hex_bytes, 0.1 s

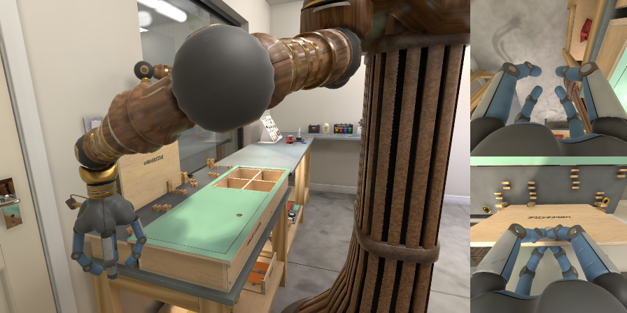R -392 147 1171, 0 100 0, -92 0 -39, 12, tips 0 -17 176, 12 -4 175, -4 15 175, -15 4 176. L -308 381 553, 0 100 0, -41 0 91, 47, tips 0 33 179, 34 0 179, 0 -33 179, -34 0 179. Base. Camera 452, -1 22 98, 100 3 0

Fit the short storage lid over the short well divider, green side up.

800806714800800800FFF80080080080180E801800800800800800800800800800800800800C2C800800800800800800800800800800800800800800800
